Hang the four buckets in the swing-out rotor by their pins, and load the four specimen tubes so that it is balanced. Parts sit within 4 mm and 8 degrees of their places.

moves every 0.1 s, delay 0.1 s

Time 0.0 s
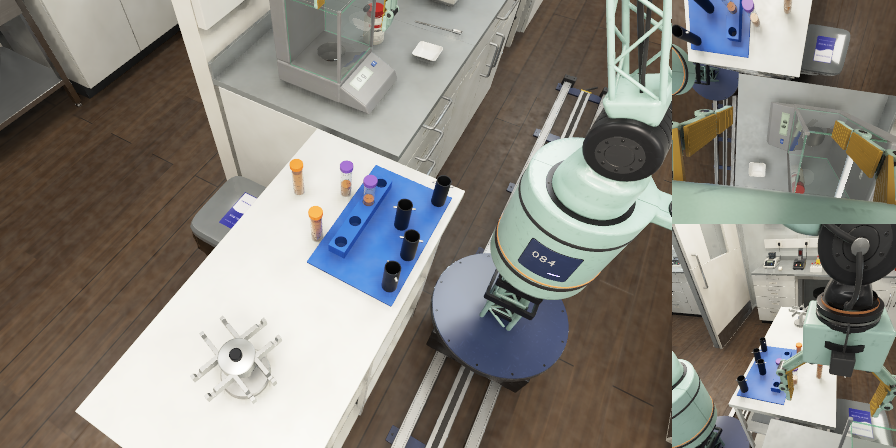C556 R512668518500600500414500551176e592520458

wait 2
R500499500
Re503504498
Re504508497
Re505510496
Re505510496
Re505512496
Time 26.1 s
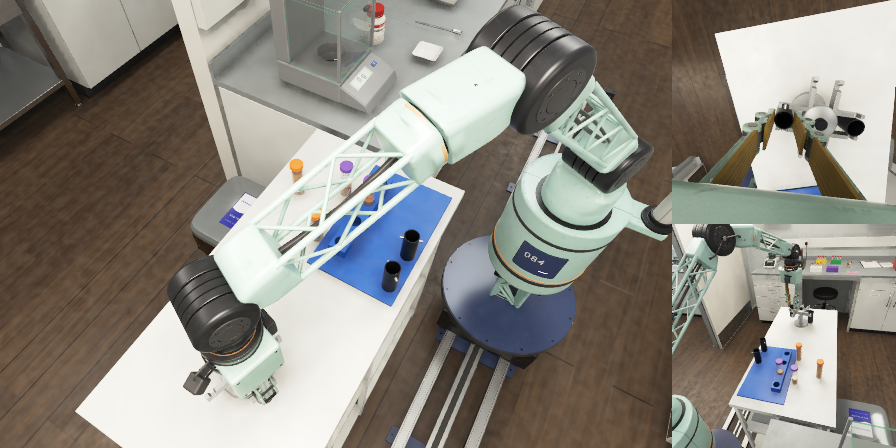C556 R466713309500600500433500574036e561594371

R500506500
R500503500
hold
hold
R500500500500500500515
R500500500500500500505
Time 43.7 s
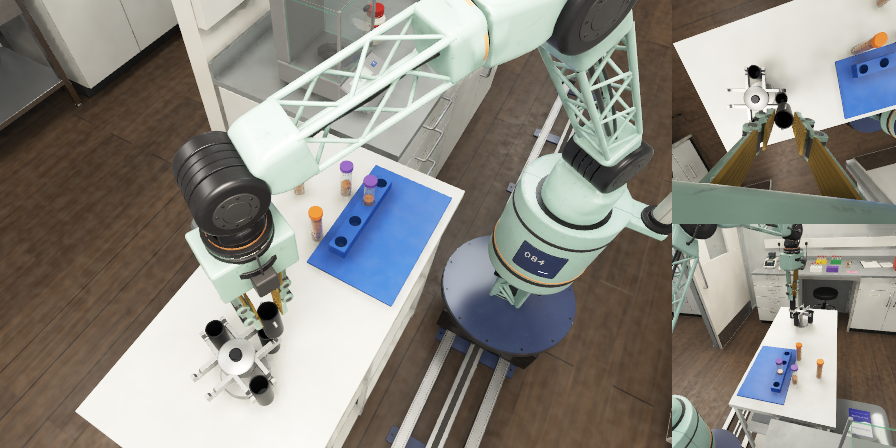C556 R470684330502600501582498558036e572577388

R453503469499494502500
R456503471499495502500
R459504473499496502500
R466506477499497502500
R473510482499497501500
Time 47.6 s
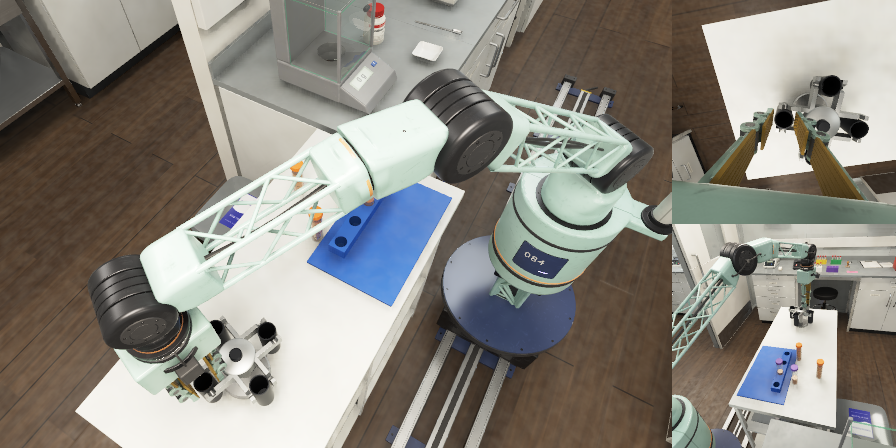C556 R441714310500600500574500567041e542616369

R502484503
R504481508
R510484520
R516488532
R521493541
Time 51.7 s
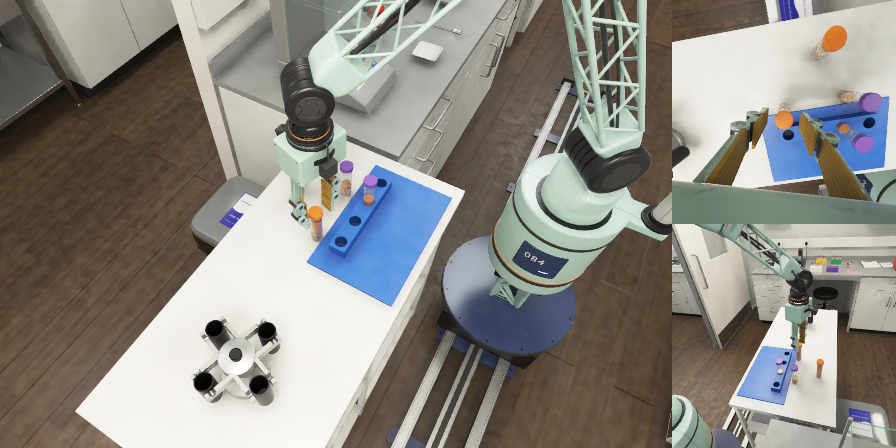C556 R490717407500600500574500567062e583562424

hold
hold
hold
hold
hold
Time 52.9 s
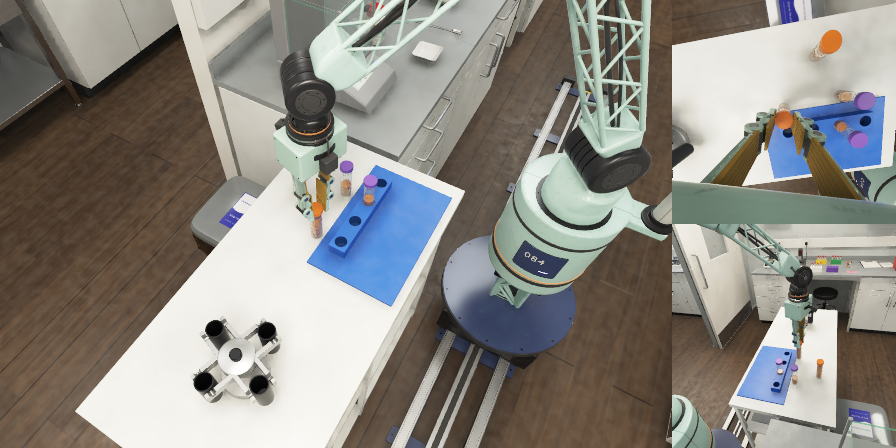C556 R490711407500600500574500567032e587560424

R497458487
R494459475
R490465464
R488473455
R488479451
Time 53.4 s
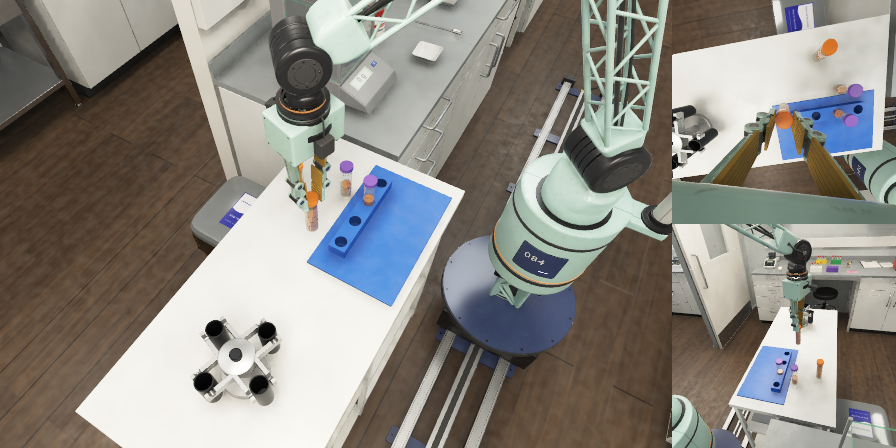C556 R488692397500600500574500567032e592558421

R487485448
R487489447
R487493446
R487496446
R486498446
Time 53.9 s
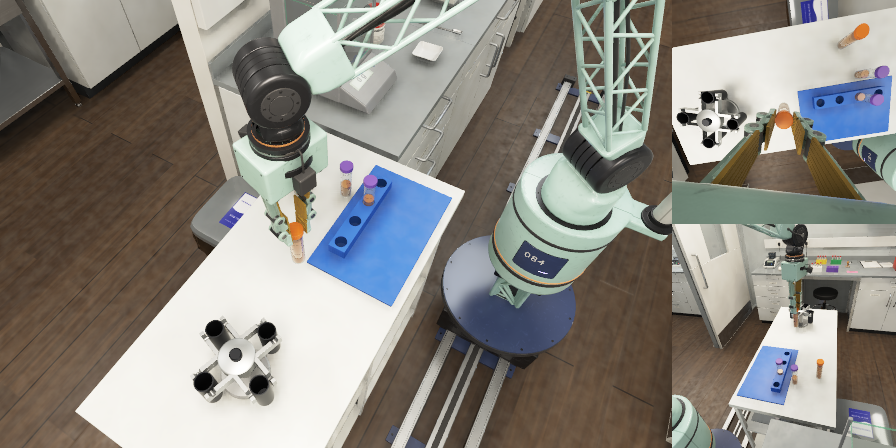C556 R481683367501600502574498567032e584564406

R486499446
R486500446
R486501445
R486502445
R487502446
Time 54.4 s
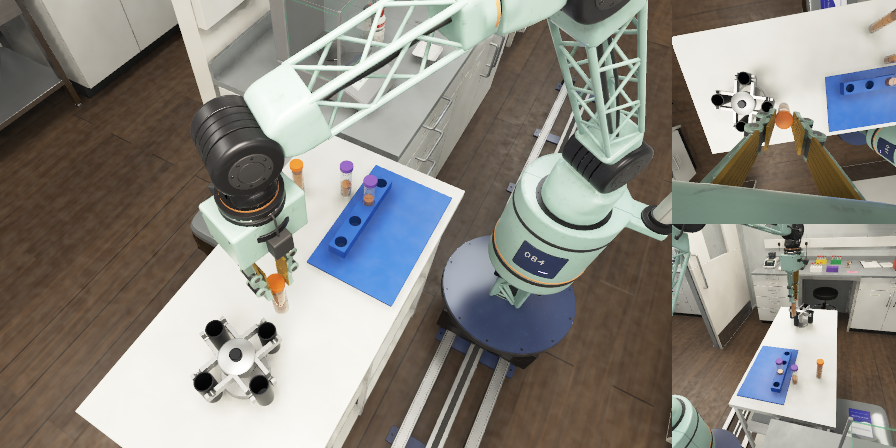C556 R474682338501600501574498567032e574575390

R487502448
R488501452
R490502460
R492502469
R494502479
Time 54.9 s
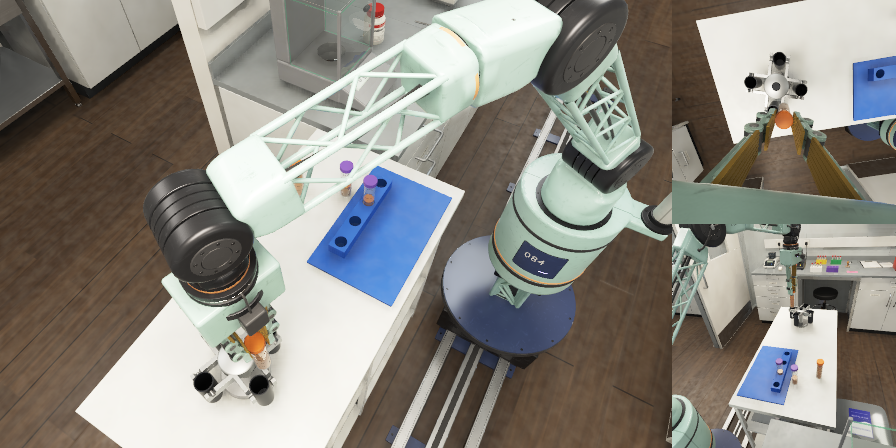C556 R468682315501600502574498567032e567586377

R496501487
hold
hold
hold
hold
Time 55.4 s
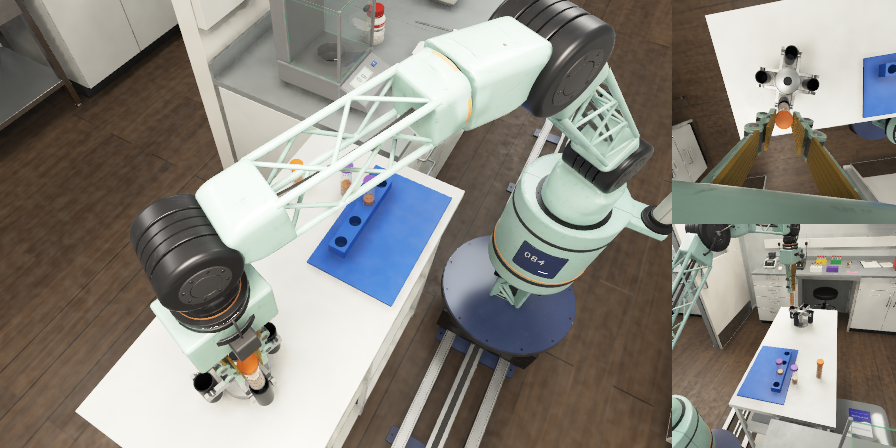C556 R467683309500600500574500567032e565589374

R500504499
R501508499
R501511500
R500512501
R500514500
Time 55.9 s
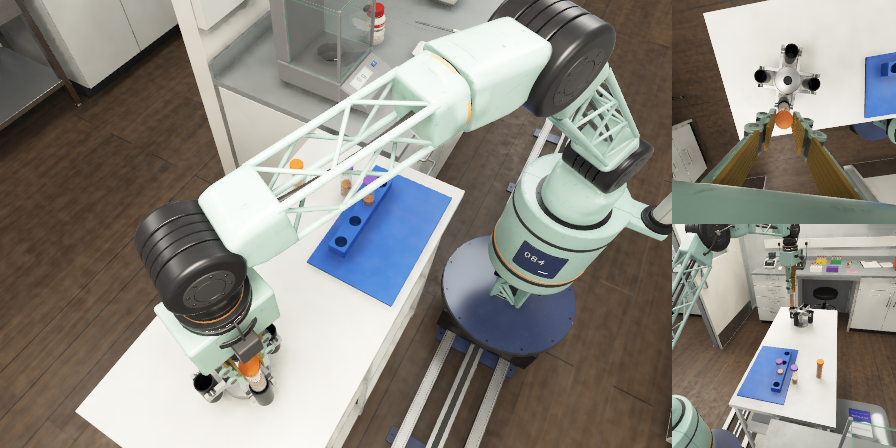C556 R467686309500600500574500567032e564590374

R500517500
R500523500
R500529500
R500529500
R500524500
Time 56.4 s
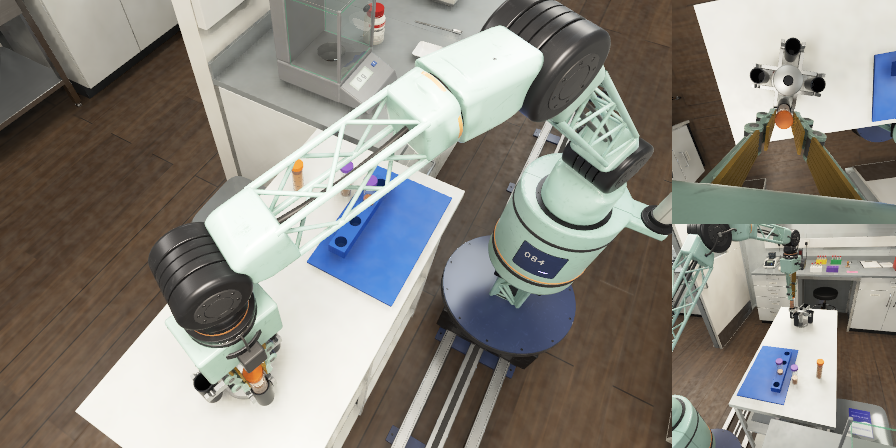C556 R467697309501600500574499567032e563591373

R500518500
R500514500
R500509500
R500506500
hold
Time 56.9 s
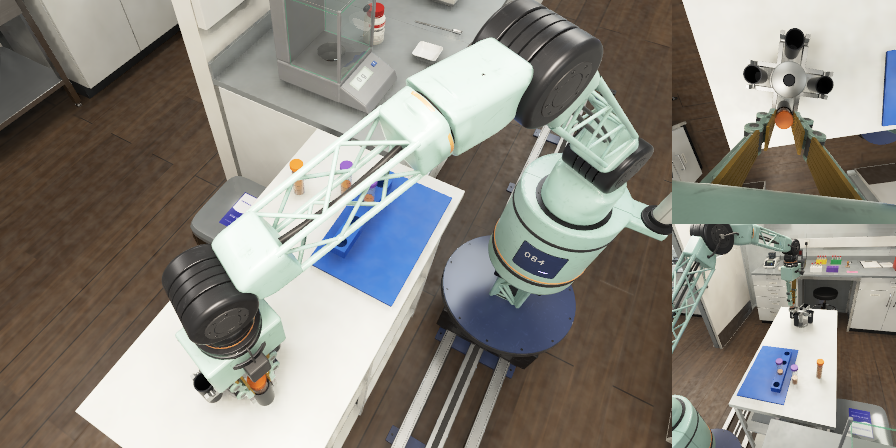C556 R467707309500600500574500567032e562593372

hold
hold
R500500500500500500516
hold
hold
hold
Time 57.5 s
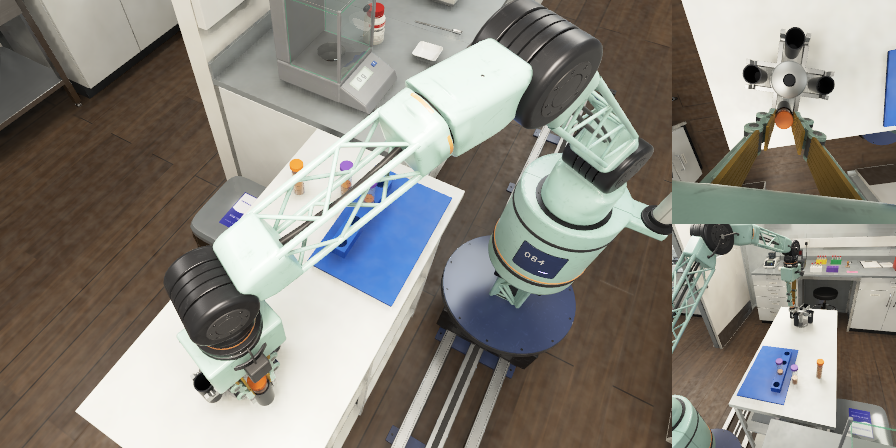C556 R467707309500600500574500567044e562593372

hold
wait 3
R500495500
R500489500500500500514
R501483502
R503481506
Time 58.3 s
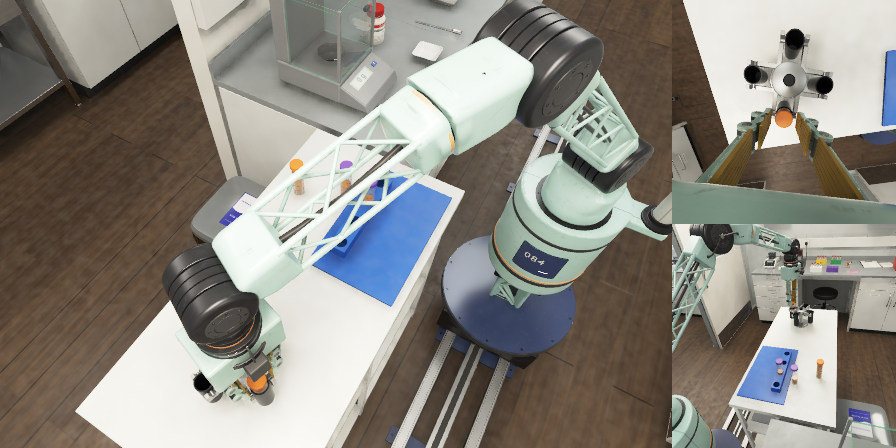C556 R467705309500600500574500567049e562592372

R508486516
R513492528
R518497539
R521498546
R524499549
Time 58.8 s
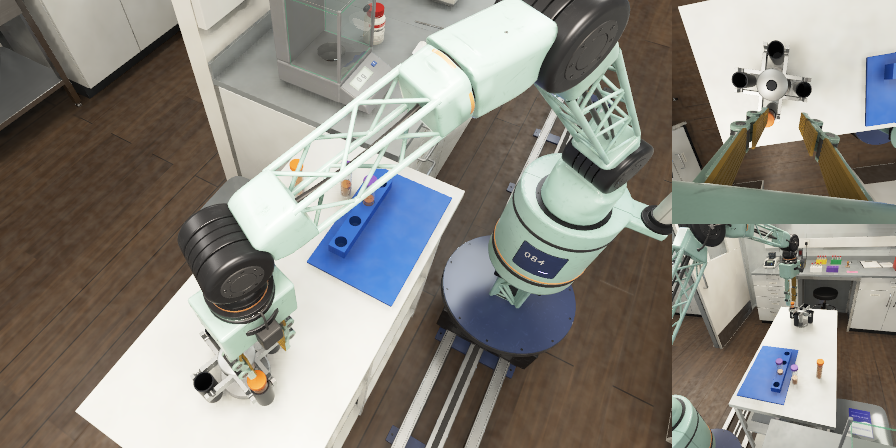C556 R472699320500600500574500567062e569583380

R524499550
R524499550
R523499550
R523499550
R523499550
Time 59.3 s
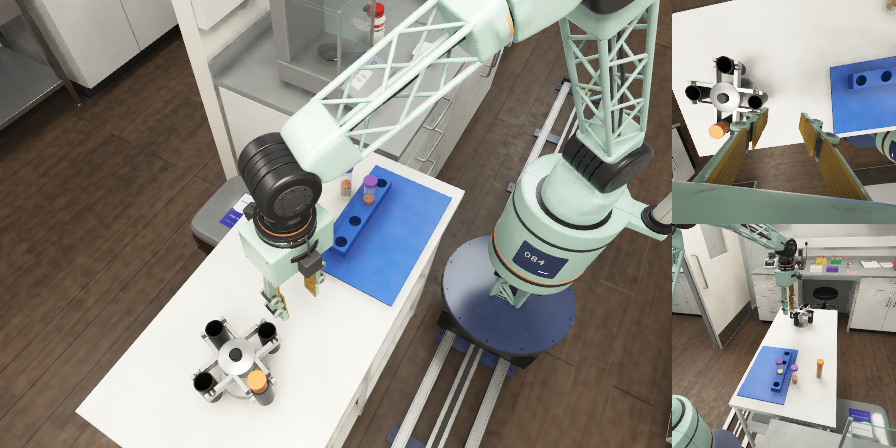C556 R486699350499600498574502567062e585565401

R524499550
R523499550
R523499550
R523499550
R524499550
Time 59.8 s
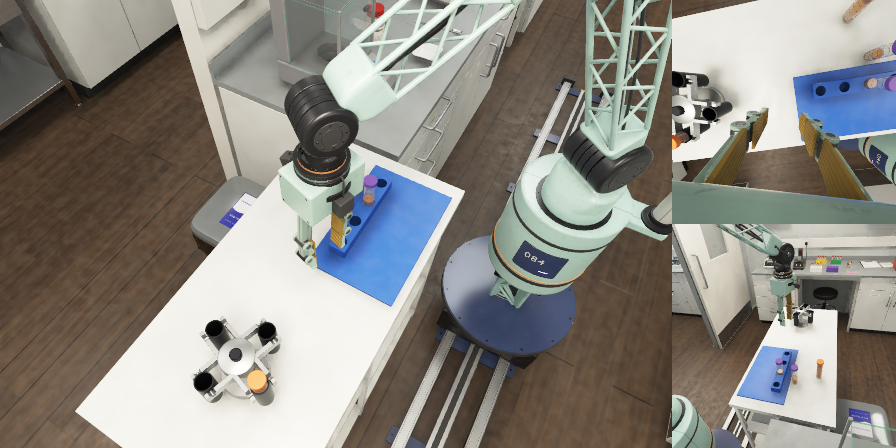C556 R497699374499600498574502567062e595558412

R523499550
R523500550
R523500550
R523499550
R523499550
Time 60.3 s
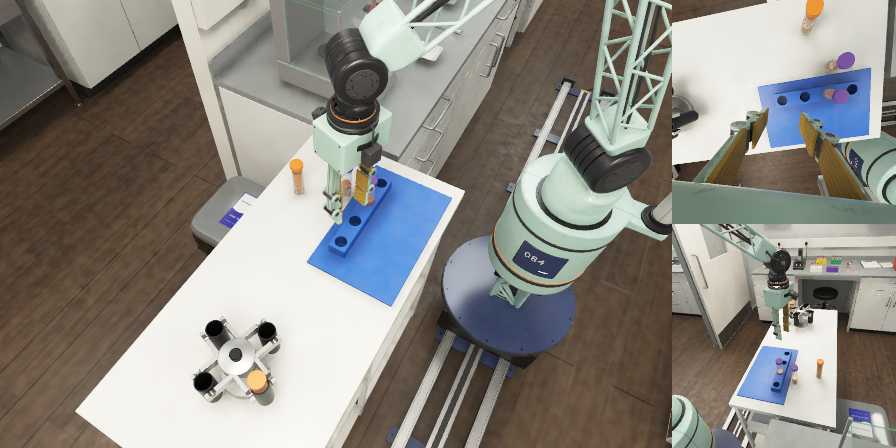C556 R510699401499600498574502567062e608551425

R522501548
R520504544
R515508535
R511511525
R506512514
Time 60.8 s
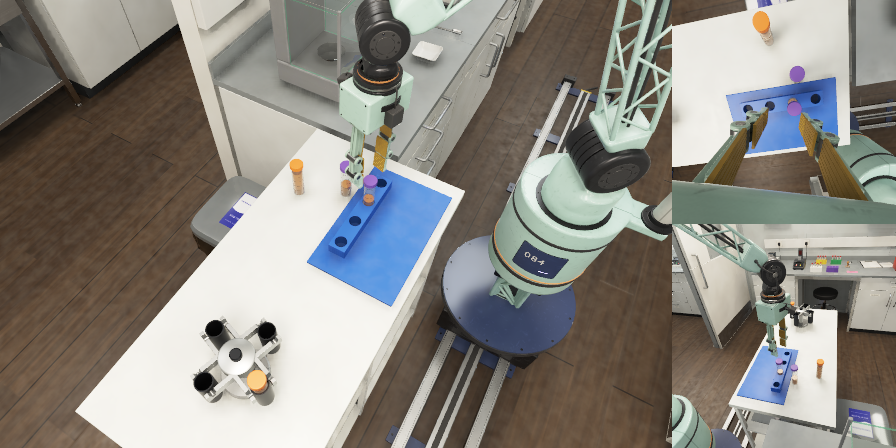C556 R522701426499600498574502567062e618547435

R502509506
R500505501
R500502500
hold
R499500500
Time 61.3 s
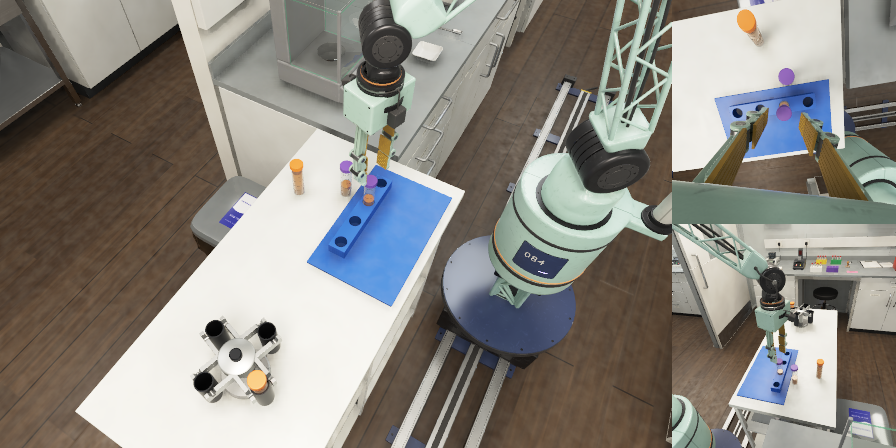C556 R523705428500600500574500567062e616548435

hold
hold
R500503500
R500507500
R500513500
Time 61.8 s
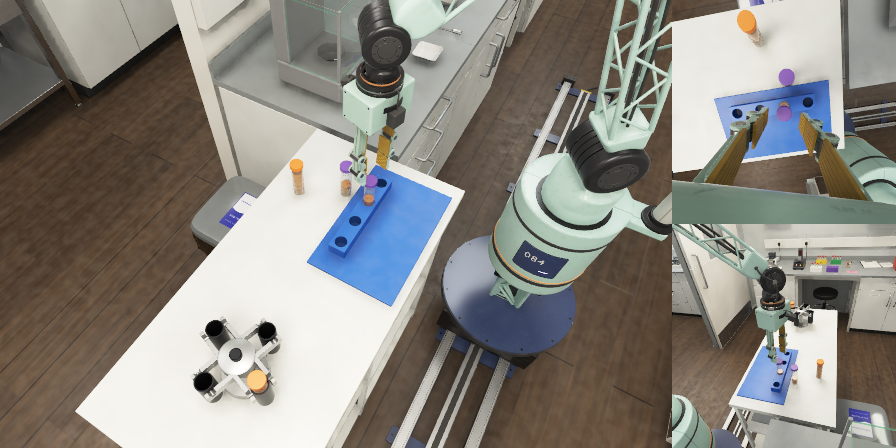C556 R523705428500600500574500567062e615548435

R500517500
R499517500
R500515500
R501511500
R500507500
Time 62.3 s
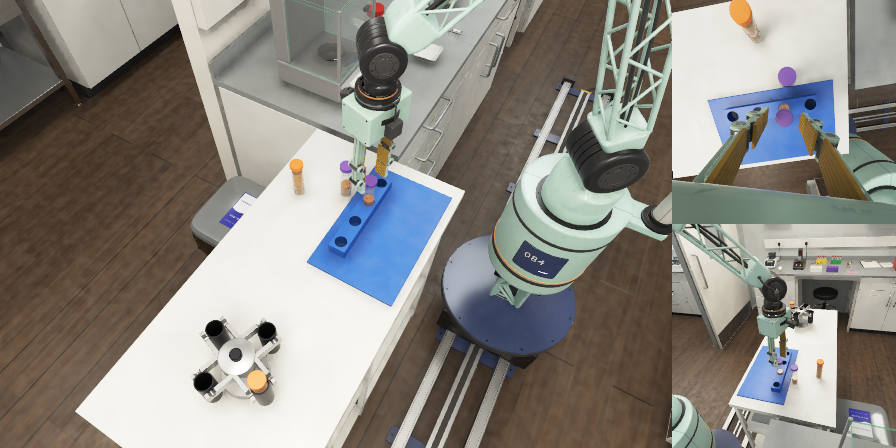C556 R522713428501600500574499567062e610550434

hold
hold
R500500500500500500462
R500500500
hold
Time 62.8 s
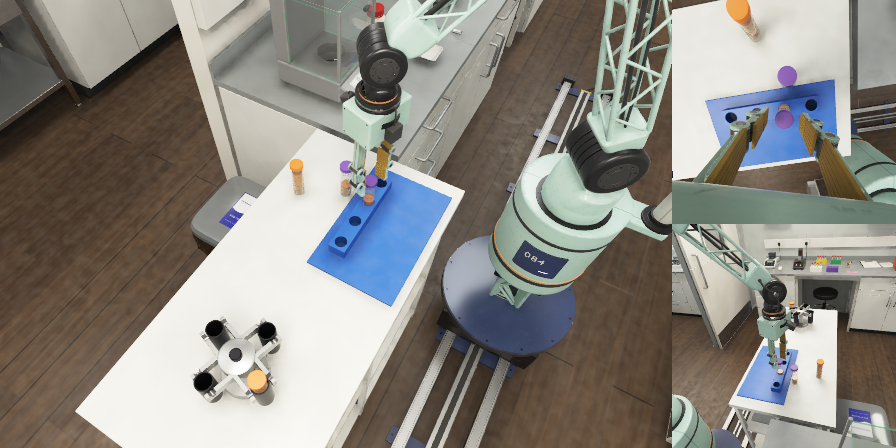C556 R522715428501600500574500567057e609550434

hold
hold
hold
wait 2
R500495500
R500489500
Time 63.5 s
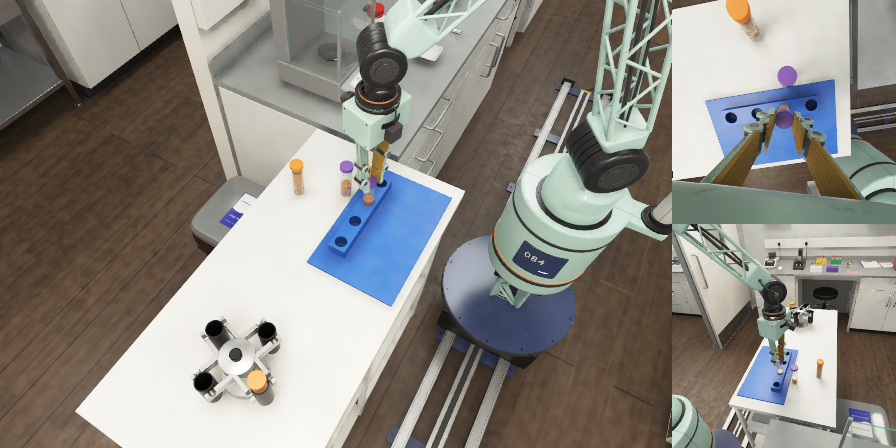C556 R523715428500600500574500567032e609550434

R501481500
R500476500
R498467496
R493462490
R488461479
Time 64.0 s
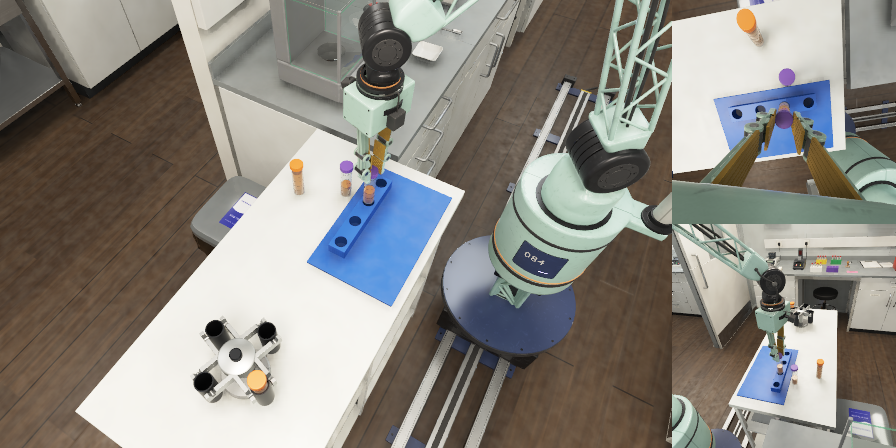C556 R522704428500600500574500567032e617548434

R481466470
R478473461
R475480458
R473487455
R472491454
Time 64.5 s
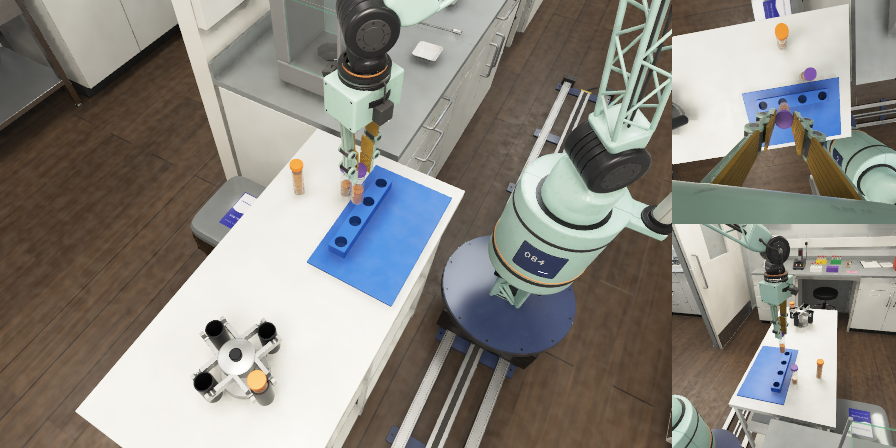C556 R513686411501600502574498567032e616548429

R473494454
R473495454
R472497453
R472499453
R472501453
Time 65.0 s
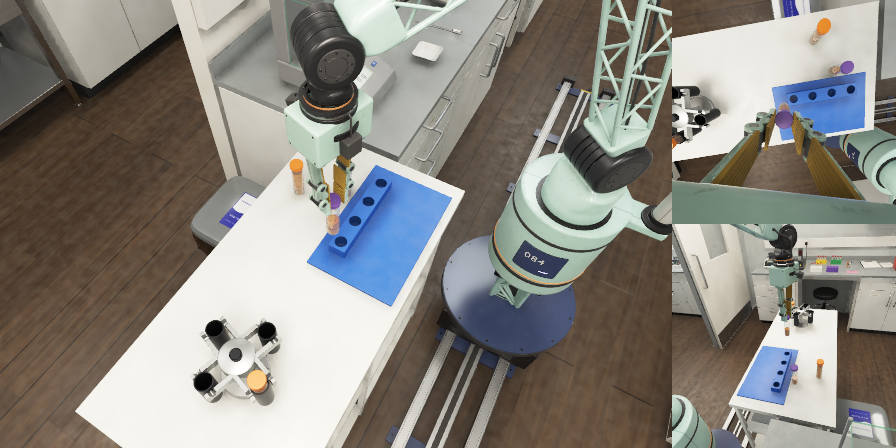C556 R499682387501600502574498567032e602554419

R472502453
R472502453
R472502453
R472501453
R472502453
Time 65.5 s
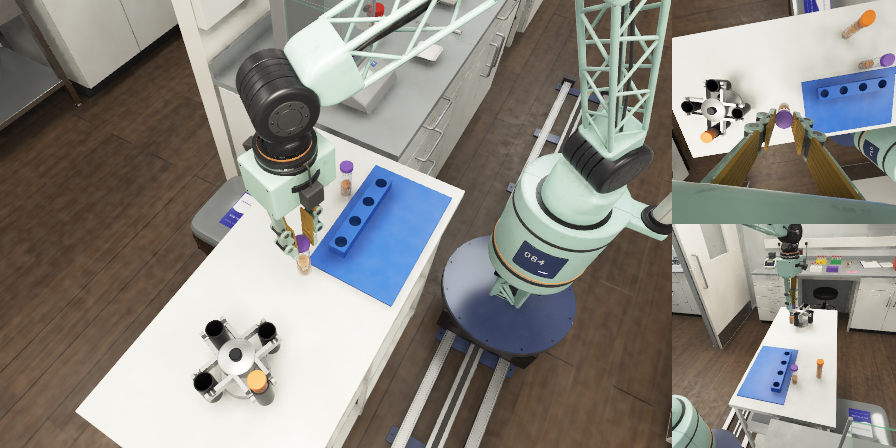C556 R484682362502600502574498567032e586563405

R474502456
R476502459
R480502466
R484503473
R489502482
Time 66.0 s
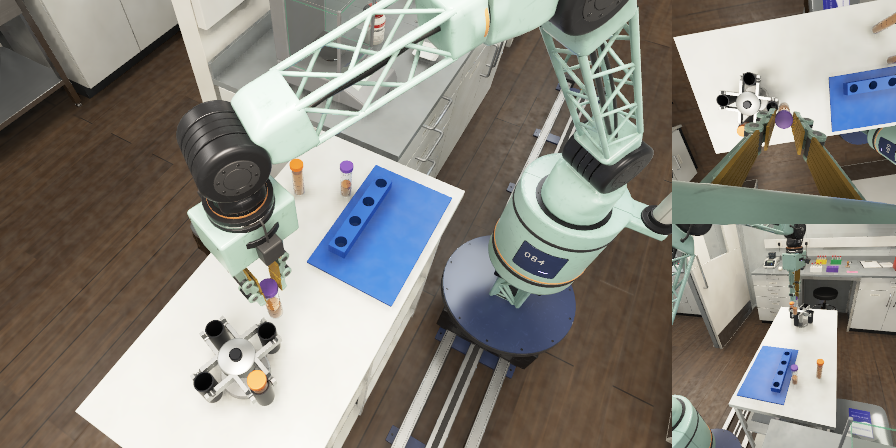C556 R471682340502600501574498567032e573575392

R493501489
hold
R499501498
hold
hold
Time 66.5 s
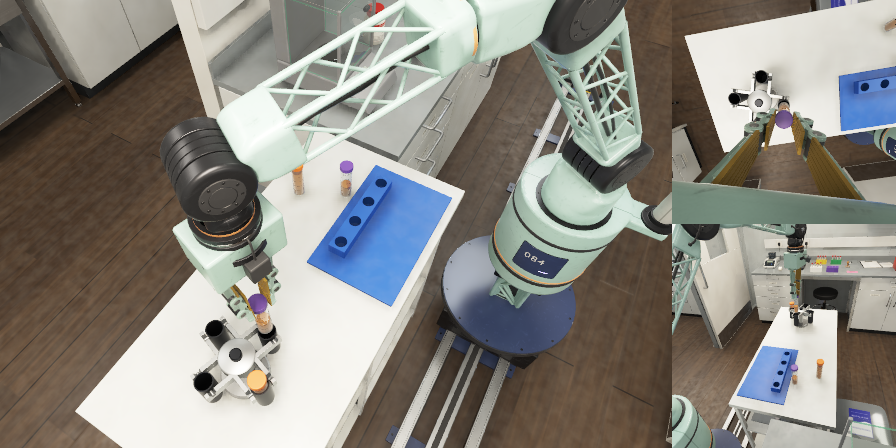C556 R468682334500600500574500567032e570578389

R500504500
R500508500
R500512500
R500513500
R500514500500500501500
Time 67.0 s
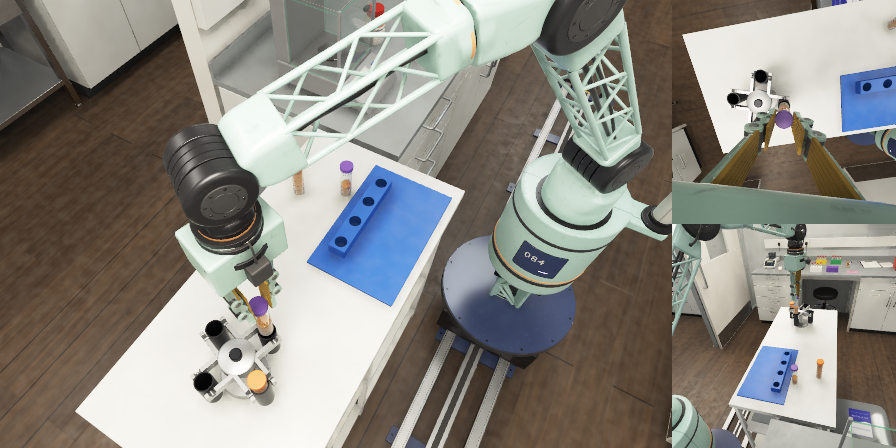C556 R468685334501600500574499567032e570578389

R500517500
R500523500
R500529500
R500529500
R500524500
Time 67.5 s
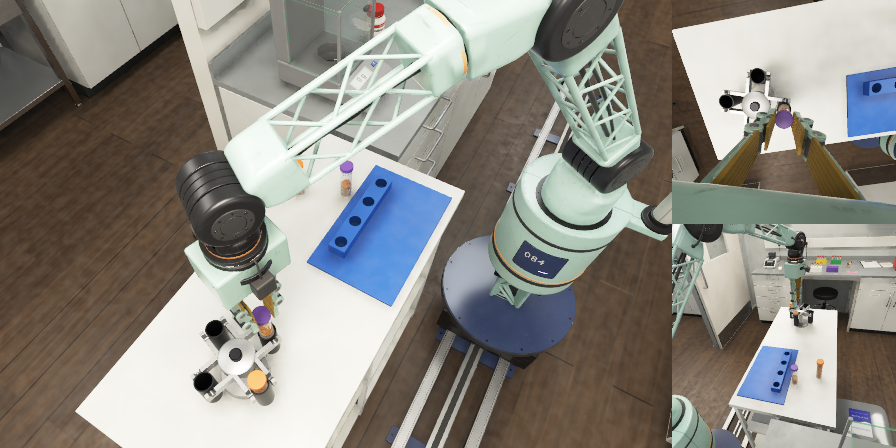C556 R468697334500600500574499567032e568580388

R500518500
R500514500
R500510500
R500506500
hold
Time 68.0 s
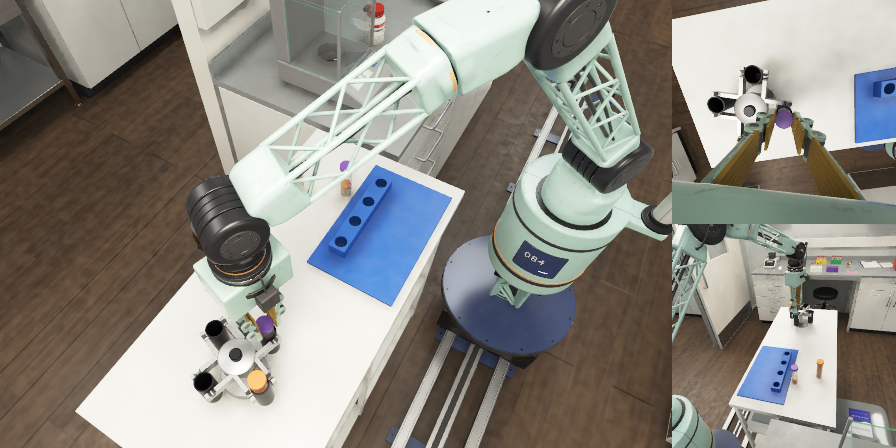C556 R468707334500600500574500567032e566582387

hold
R500500500500500500516
hold
hold
hold
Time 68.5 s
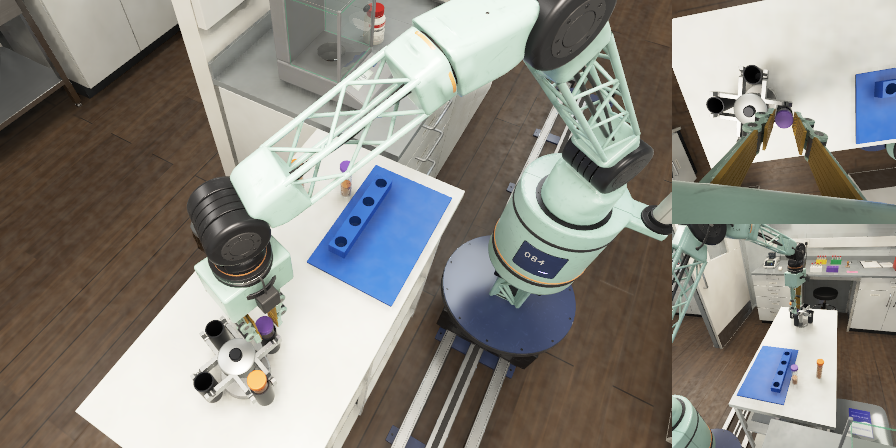C556 R468707334500600500574500567043e566582387

hold
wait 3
R500496500
R501490501500500500514
R501483502
R502480505
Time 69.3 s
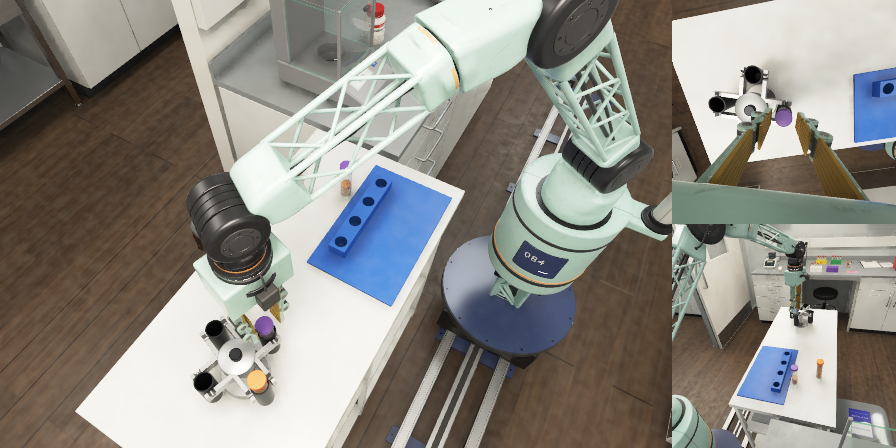C556 R468703335500600500574500567054e567581387

R506484516
R511488529
R515493540
R518497546
R519500550
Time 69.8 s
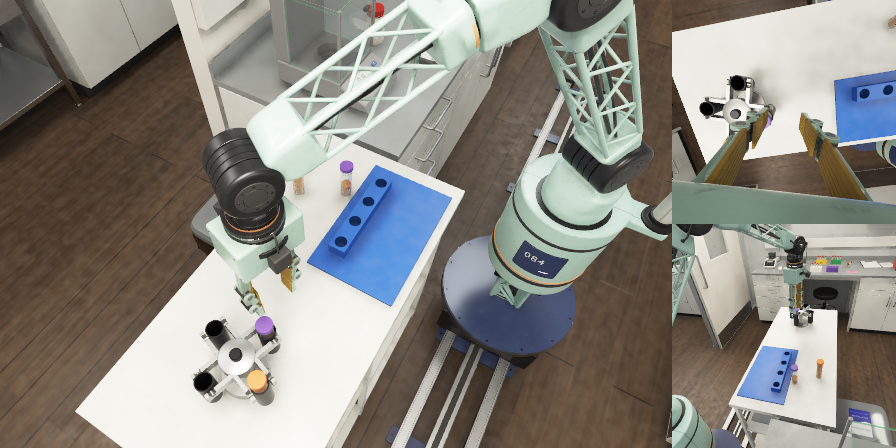C556 R473698348499600500574501567062e573574395

R519499551
R519499550
R519499550
R519500550
R519499551
